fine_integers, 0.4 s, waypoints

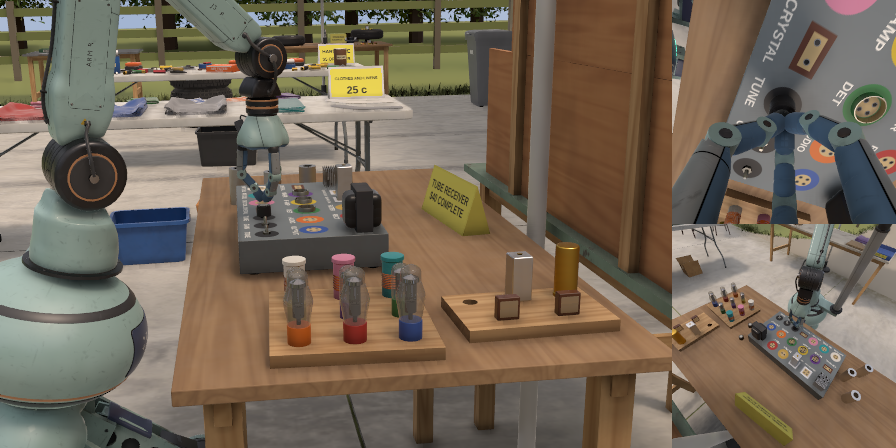R 269 106 111, -1 0 -100, 100 -8 -1, 0, tips 0 -7 146, 7 4 145, -6 4 146. Base. Camera 188 -1429 459, 13 96 -26, 99 -14 -2
26867,10554,11148,-23051,-21202,172,0,0,-669,14621,717,432,14542,-620,425,14586,0,0,0

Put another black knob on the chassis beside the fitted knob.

29539,8043,14129,-20617,-23615,78,4238,0,-2967,14618,2633,1462,14654,-2588,1452,14660,-30,1,0
